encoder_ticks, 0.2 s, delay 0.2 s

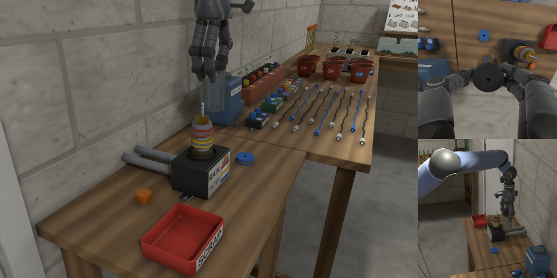R joints 133 19 -121 98 -69 37 58, 765 -56 236, 0 0 -100, -29 96 0, 50, tips 0 -37 176, 15 36 178, -15 35 178. Torso joints 514. Camera 272 492 398, 61 -67 -42, -73 -68 2
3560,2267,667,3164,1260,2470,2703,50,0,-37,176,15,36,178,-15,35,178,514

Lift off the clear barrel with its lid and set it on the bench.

3470,2296,672,3193,1280,2362,2831,35,0,-25,174,15,26,176,-15,27,176,515
